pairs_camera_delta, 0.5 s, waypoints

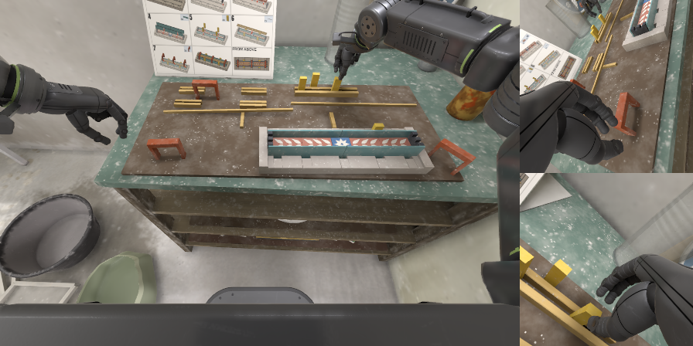R 232 -292 627, 0 56 83, 2 -83 56, 23, tips 13 21 105, 20 57 106, 5 57 105, -9 34 56, -19 34 49. L -280 -72 411, 0 56 83, -71 58 -39, 15, tips 12 -25 105, 20 -53 106, 5 -53 105, -9 -34 55, -18 -33 50. Base. Head 0 56. Camera 1183, 0 -56 -83

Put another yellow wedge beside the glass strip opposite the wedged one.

R: position x=+1 y=+10 z=+14 rotation rx=+0.1 ry=+0.0 rz=+0.0 grip=-1 thumb thumb_x=+0 thumb_y=+0 thumb_z=+0 middle middle_x=+0 middle_y=+0 middle_z=+0 ring ring_x=+0 ring_y=+0 ring_z=+0 little little_x=+0 little_y=+0 little_z=+0 | L: position x=+0 y=+0 z=+0 thumb thumb_x=+0 thumb_y=+0 thumb_z=+0 index index_x=+0 index_y=+0 index_z=+0 middle middle_x=+0 middle_y=-1 middle_z=+0 ring ring_x=+0 ring_y=+0 ring_z=+0 little little_x=+0 little_y=+0 little_z=+0 | base forward=+0 left=+0 turn_left=+0.0
